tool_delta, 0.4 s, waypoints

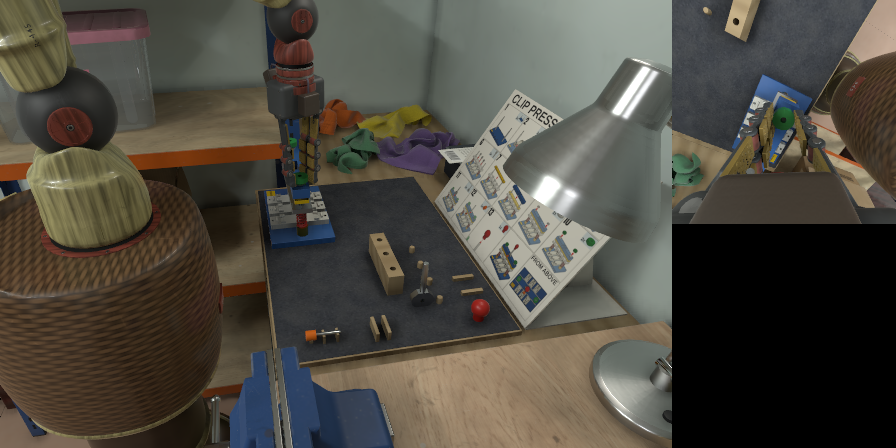R -68 426 826, 0 100 0, -77 0 -64, 28. Camera 551, 0 55 84, 100 0 0

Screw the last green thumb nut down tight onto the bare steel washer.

R499499500500500532515
